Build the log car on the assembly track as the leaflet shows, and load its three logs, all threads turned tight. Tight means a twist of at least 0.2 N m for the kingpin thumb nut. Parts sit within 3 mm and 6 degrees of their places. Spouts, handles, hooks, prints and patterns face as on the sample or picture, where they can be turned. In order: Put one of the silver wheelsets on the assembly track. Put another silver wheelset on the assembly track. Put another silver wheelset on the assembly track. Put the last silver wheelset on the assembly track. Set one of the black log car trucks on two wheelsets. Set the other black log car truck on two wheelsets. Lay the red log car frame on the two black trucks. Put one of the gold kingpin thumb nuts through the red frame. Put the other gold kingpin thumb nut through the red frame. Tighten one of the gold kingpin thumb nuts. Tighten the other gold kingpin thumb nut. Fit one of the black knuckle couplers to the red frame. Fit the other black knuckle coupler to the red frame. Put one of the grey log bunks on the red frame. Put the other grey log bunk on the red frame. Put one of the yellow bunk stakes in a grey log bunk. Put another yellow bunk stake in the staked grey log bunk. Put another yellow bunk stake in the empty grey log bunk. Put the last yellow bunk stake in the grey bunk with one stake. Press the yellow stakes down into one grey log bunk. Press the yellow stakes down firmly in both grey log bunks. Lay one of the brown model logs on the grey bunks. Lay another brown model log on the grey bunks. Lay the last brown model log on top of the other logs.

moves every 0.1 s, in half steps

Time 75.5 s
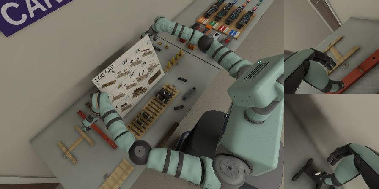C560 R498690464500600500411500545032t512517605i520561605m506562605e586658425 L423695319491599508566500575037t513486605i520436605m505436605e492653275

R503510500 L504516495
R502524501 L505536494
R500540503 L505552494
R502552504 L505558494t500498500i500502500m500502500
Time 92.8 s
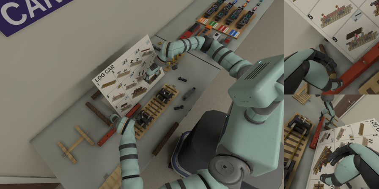C560 R505681380500600500409500459030t512518604i520560605m506561605e586658425 L457701323496600504576505435030t513482605i520439605m505440605e494655233

L509490511494500495500
L504494501
hold
hold
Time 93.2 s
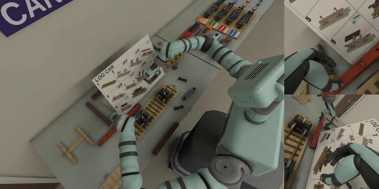C560 R505681379500600500409500459030t512518604i520560605m506561605e587658425 L458700324497600502576503435033t513484605i520438605m505437605e493654235

L503512503502504501500
L506526505502506501500
L506534502
L503540500500502500500t500498500i500502500m500503500
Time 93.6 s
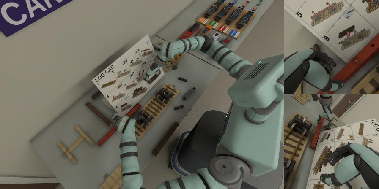C560 R505681379500600500409500459030t512518604i520560605m506561605e587658425 L458707325497600503574504433033t513484605i520438605m505437605e493657235

L503534500t500494499i500501500m500502499
L503524500t500498500i500501500m500502500
L503512500i500501500
hold
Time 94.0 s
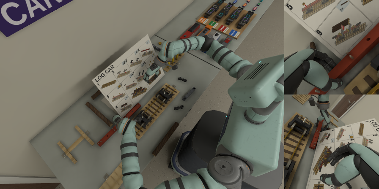C560 R505681379500600500409500459030t512518604i520560605m506561605e587658425 L458711325497600503573504432028t513480604i520439605m505440605e493660235

Lt500498500i500502500m500502500
Lt500496500i500504500m500505500
Lm500505500
Lt500495500i500504500m500505500
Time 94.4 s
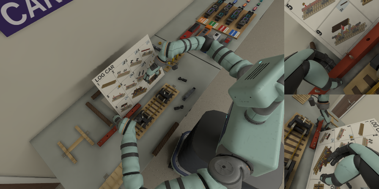C560 R505681379500600500409500459030t512518604i520560605m506561605e586658425 L459711325497600502573504432023t512479605i520443605m505444606e493660235

Lt500495500i500504500
Lt500499500m500500499
Lt500497499i500499500m500502499
Lt501489497i499503499m500505498
Lt502481494i499507498m500509497
Lt502477492i499510497m500511496
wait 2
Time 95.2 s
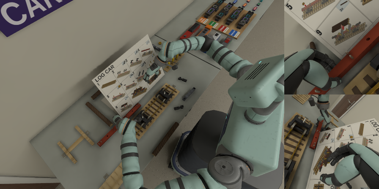C560 R505681379500600500409500459030t512518604i520560605m506561605e586658425 L458711325497600502573504432019t513477604i520445605m506445605e493660235

R518500510500504500500t500497500i500503500m500503500 L503478500t502479493
R538504524500510500500 L504454501
R559508539500518500500 L516438506
R575510550500522500500 L531430513
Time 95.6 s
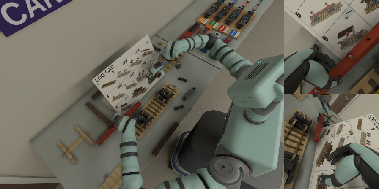C560 R512682384500600500406500466035t512516604i520563605m506563605e595658429 L459704325497600503573504432019t513476604i520445605m506445605e493657235

R580512560500524500500 L553430524
R578514568500528500500 L571434531500498500500
R572514576498530499500 L583438535
R562514581498530499500 L589444541
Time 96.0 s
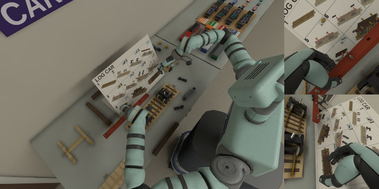C560 R529685399499600500401499486036t512515604i520563605m506564605e618654434 L474690332497600503574504433019t513476604i520445605m506445605e492649240

R550514589501530498500 L593454542500498500500
R541514594501530498500 L596464541
R527512598500532500500 L597474543
R514510601500532500500 L595484543501500498500
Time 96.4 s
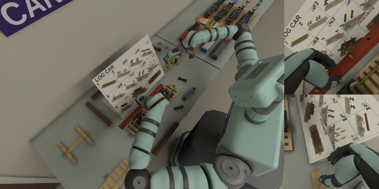C560 R538689420500600500401500510036t512515604i520563605m506564605e634649433 L495682342496600503575505434019t513476604i520445605m506445605e491642253

R503510602501530498500 L578500534
R493510601501528498500 L558514525
R482508600503526500500 L532526511
R477506599503526500500 L514532502
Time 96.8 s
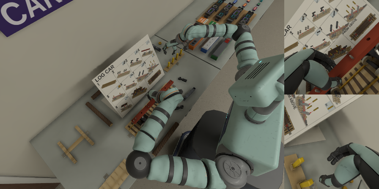C560 R537692444500600499405500531036t512515604i520563605m506564605e633651434 L508685348497600503575505434019t513476604i520445605m506445605e491641264

R474506596502528501500 L505520497
R473504597502526501500
R475506599503526500500
R473506597503526500500
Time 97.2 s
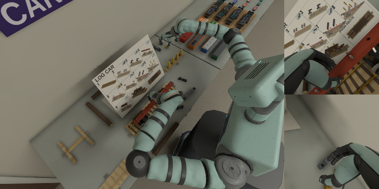C560 R531694466500600499413501550036t512515604i520563605m506564605e623656434 L508688348497600503575504434019t513476604i520445605m506445605e491643265

R473506592503524500500 L500496497
R476504582502522501500
R480502561503518500500
R486500538503512500500
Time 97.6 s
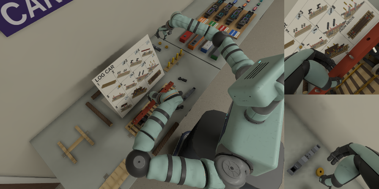C560 R527696485500600498423501563036t512515604i520563605m506564605e608659433 L508688348497600503575504434019t513476604i520445605m506445605e491643265

R491498516
hold
hold
hold
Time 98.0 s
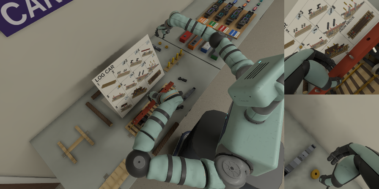C560 R526696488500600499424501565036t512515604i520563605m506564605e604659432 L508688348497600503575504434019t513476604i520445605m506445605e491643265

hold
hold
R501494493
hold
hold
